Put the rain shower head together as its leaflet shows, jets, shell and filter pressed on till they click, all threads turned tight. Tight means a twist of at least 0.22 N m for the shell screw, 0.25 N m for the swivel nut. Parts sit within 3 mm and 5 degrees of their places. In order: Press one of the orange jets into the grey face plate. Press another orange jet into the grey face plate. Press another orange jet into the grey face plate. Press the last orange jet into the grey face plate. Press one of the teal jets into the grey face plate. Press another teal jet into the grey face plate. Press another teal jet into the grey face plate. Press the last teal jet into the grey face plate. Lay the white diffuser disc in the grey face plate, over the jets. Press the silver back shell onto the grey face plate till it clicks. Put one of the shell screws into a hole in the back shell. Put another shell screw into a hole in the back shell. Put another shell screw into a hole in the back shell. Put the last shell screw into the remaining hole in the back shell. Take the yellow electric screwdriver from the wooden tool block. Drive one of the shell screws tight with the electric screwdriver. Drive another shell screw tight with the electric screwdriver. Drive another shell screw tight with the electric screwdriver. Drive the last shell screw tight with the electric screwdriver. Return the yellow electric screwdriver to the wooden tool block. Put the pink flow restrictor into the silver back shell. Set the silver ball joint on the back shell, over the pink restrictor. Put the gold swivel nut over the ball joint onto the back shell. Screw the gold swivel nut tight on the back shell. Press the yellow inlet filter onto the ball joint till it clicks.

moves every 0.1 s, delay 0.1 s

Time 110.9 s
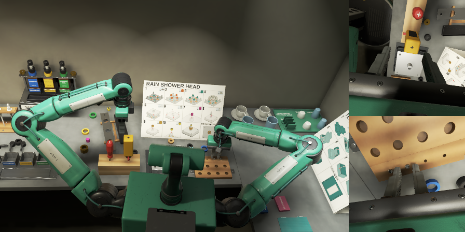C544 R585821517500600500400500505021e664746471 L473751490500600500491500600058e391730467

hold
hold
R500507499
R500514499
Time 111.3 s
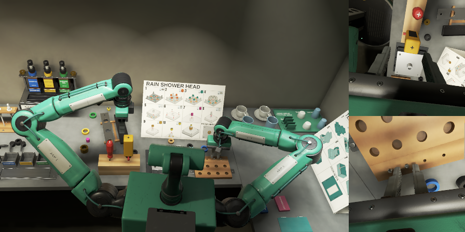C544 R585822517500600500400500505021e664747472 L473751490500600500491500600058e391730467

R500512499
hold
R500500499
R500499499500500500479
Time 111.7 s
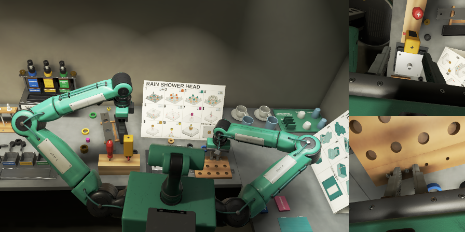C544 R585825517500600500400500505021e664748473 L473751490500600500491500600058e391730467

hold
hold
hold
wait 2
R500482499
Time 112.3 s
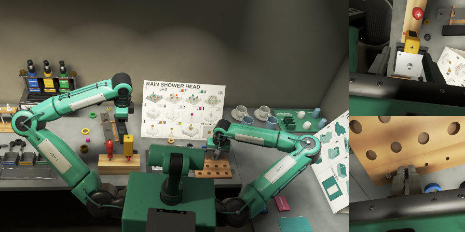C544 R585825517500600500400500505007e663748473 L473751490500600500491500600058e391730467

R497466499e497485495
R484463501e486479504
R468469503e474478516
R456479504e464480525
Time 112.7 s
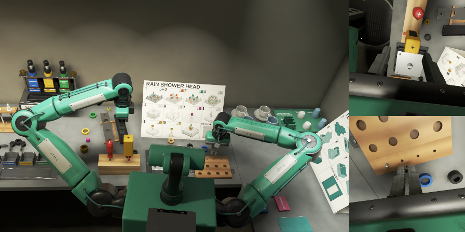C544 R578811518500600500400500505007e658740475 L473750490500600500491500600058e390730467

R450486505e459484529
R448491505e456486529
R448494505e454488527
R448497505e454491525
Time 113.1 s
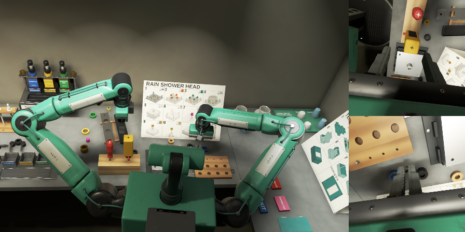C544 R556807522500600500400500505007e640733487 L473751490500600500491500600058e390730467

R451500505e455496523
R462506503e464501519
R474511502e475504514
R488508501
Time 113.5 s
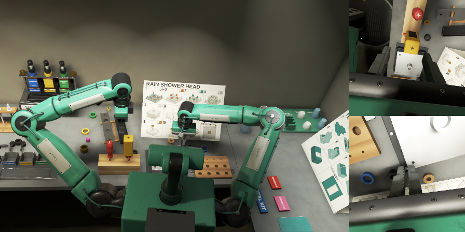C544 R539810524500600500400500505007e625732496 L473751490500600500491500600058e391730467

hold
R501500499
hold
hold
R501499499
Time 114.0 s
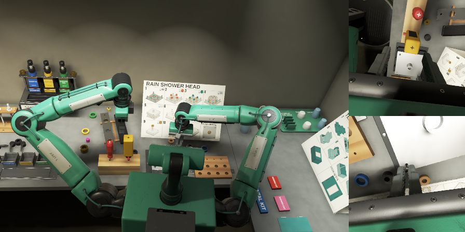C544 R538810525500600500400500505007e624733496 L473751490500600500491500600058e390730467

hold
R502499498
hold
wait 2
R501503499
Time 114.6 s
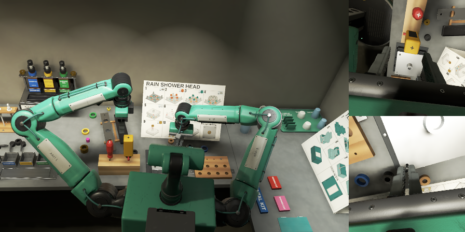C544 R538810524500600500400500505007e624733496 L473751490500600500491500600058e390730467

R500507499
R500507500
R501505501
R501503500
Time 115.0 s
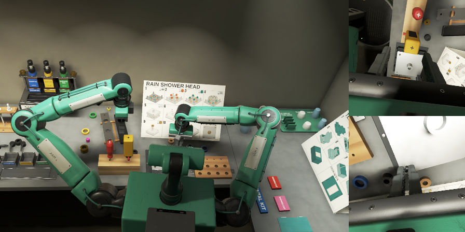C544 R538813525500600500400500505007e624734497 L473751490500600500491500600058e390730467

R501502499
hold
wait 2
R500500499
R500502499500500500510
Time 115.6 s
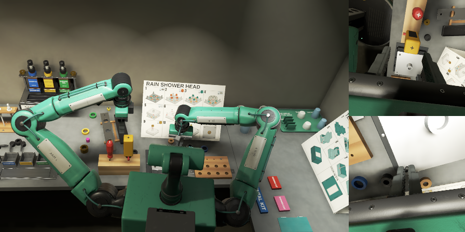C544 R538814525500600500400500505007e624735497 L473751490500600500491500600058e390730467

R500502499500500500509
hold
hold
R502497498
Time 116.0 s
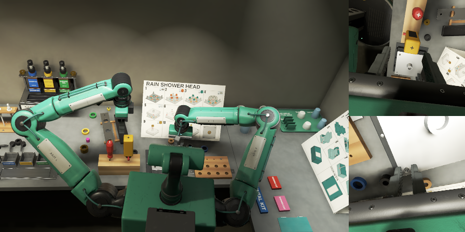C544 R538815525500600500400500505016e624735498 L473751490500600500491500600058e390730467

R508486498
R517475498
R532475496e529493482
R544482495500500500505e539497477
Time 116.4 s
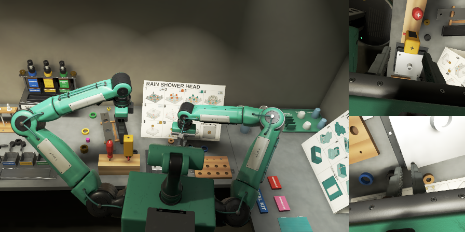C544 R545807524500600500400500505016e631732492 L473751490500600500491500600058e390730467

R550489495e543503476
R552495495e543508475
R552498495e542511474
R551501495e541514473
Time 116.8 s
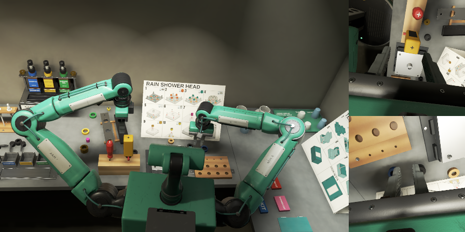C544 R567805521499600500400499505021e650735480 L473751490500600500491500600058e390730467

R550505495e538517474
R549511495e536520474
R543521496e530522478
R536528497e524523483
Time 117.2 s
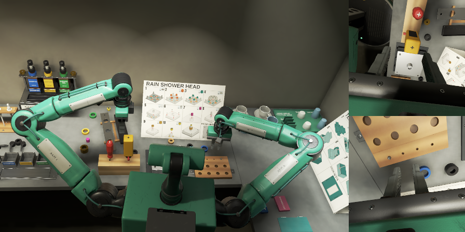C544 R587810518499600500400499505021e665743468 L473751490500600500491500600058e390730467

R523530497e515519491
R511527498e506513499
R503516499
hold
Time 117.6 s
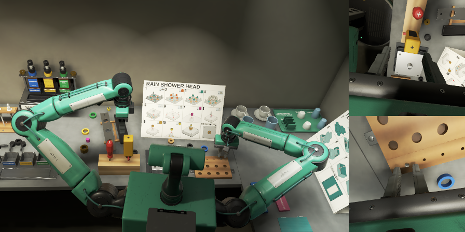C544 R594821518500600500400500505021e669750466 L473751490500600500491500600058e390730467

hold
hold
R500499499
hold
R499499499
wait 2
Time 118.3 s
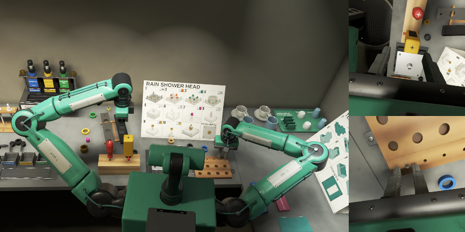C544 R593821518500600500400500505021e669749466 L473751490500600500491500600058e390730467

hold
R500508499
R500515499
R500512499
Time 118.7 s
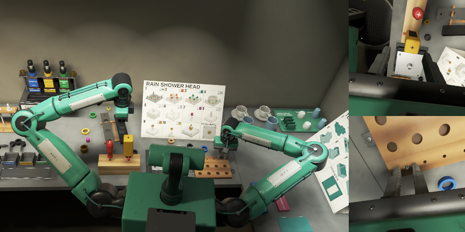C544 R593824518500600500400500505021e669751467 L473751490500600500491500600058e390730467

hold
hold
R500499499500500500479
hold
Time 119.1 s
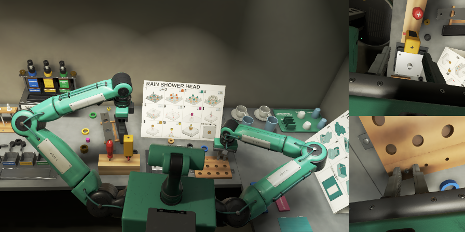C544 R593825518500600500400500505008e669751467 L473751490500600500491500600058e390730467

hold
hold
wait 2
R500483499
R498467498
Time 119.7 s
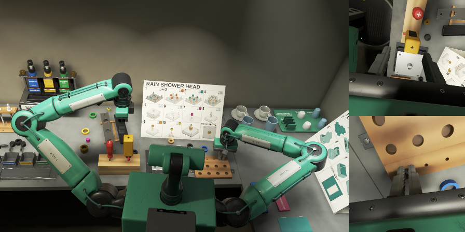C544 R593823518500600500400500505007e669751466 L473751490500600500491500600058e390730467

R485463492e492481500
R471470484e483476509
R461480479e477477516
R456487478e473479520
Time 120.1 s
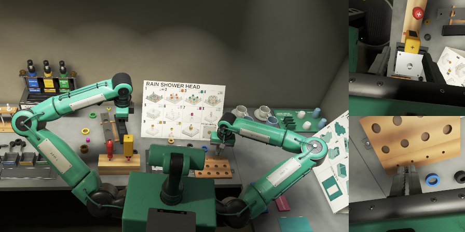C544 R583810513500600500400500505007e663742469 L473750490500600500491500600058e390730467

R454492476e469480522
R453494476e466480522
R454496475e463481522
R454496476e461482521
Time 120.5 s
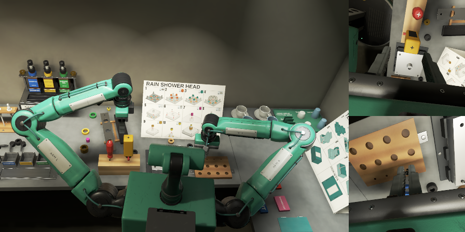C544 R562808504500600500400500505007e649733479 L473751490500600500491500600058e390730467

R454498476e458483520
R456502477e457486519
R465507481e463491517
R477511487
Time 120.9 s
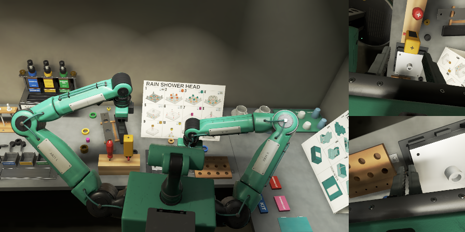C544 R544808495500600500400500505007e632726487 L473751490500600500491500600058e391730467

R489508493
hold
hold
hold
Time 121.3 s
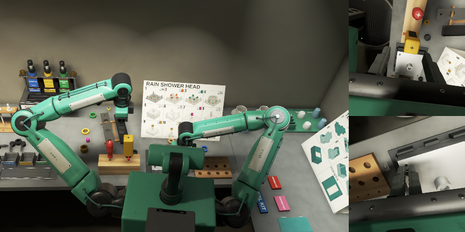C544 R540811494500600500400500505007e628726489 L473751490500600500491500600058e390730467

hold
hold
R501503499
R501506498
R501506499
